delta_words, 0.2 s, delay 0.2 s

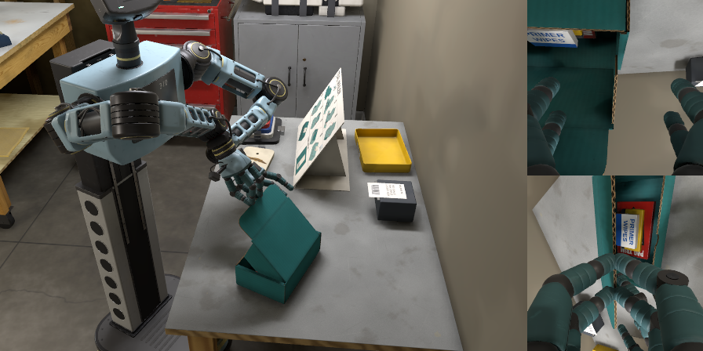R -33 809 1052, 49 83 -28, -72 56 41, 0, tips 19 -5 130, 19 5 131, -19 5 131, -19 -6 131. L 31 886 1132, 74 53 -41, 48 2 88, 102, tips 18 59 131, 19 -59 131, -19 -59 131, -19 59 131. Base. Camera 1826, 0 58 82, 100 1 0

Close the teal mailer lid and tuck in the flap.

R down 1t500504498i500493497m500491497r500508497 L right 30 up 17 away 53 tipaway 7 cw 1 tipleft 8 open 1i500499500m500500500r500501499 B500500500
